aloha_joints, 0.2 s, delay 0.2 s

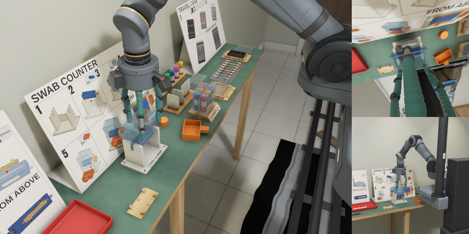R joints 2 -12 45 91 -13 50 -33, 628 69 133, 1 0 -100, 50 -87 0, 80. Torso joints 819. Camera 250 584 636, 37 -70 -61, -89 -46 -1
[0.038, -0.216, 0.794, 1.585, -0.227, 0.880, -0.580, 0.62, 0.819]

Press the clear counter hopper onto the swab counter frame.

[0.038, -0.217, 0.793, 1.588, -0.226, 0.878, -0.580, 0.75, 0.819]
